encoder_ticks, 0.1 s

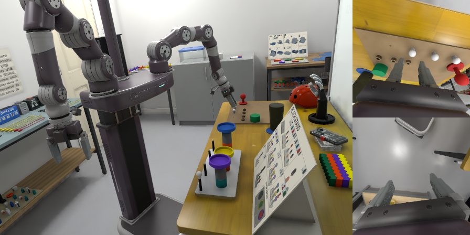R joints 66 29 10 133 -1 8 -14, 173 -443 982, 0 -1 -100, 78 62 0, 94. L joints 74 69 12 87 -83 -19 31, 256 606 814, 37 14 -92, -34 94 1, 40. Torso joints 806. Base. Camera 930 -759 1364, -61 70 -37, 78 61 -13
2799,2379,2164,3557,2039,2135,1893,94,2886,2835,2180,3039,1108,1837,2401,40,806,0,0,2048

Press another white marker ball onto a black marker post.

2799,2379,2164,3557,2038,2135,1894,94,2886,2848,2183,3025,1115,1836,2392,40,806,0,0,2048
